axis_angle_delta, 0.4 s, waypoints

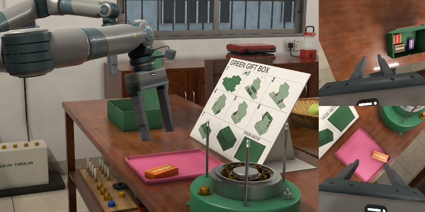R 569 -512 109, 16 -20 -97, -80 -60 0, 99. L 633 264 162, 1 -17 -99, 3 -99 17, 44. Camera 175 -1673 439, 32 93 -21, 95 -32 0

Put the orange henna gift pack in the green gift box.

right position: -1.1 -6.0 -2.3; rotation: -0.03 0.02 -1.00 11.1
left position: 0.0 0.0 0.0; rotation: 0.97 0.21 0.07 0.8
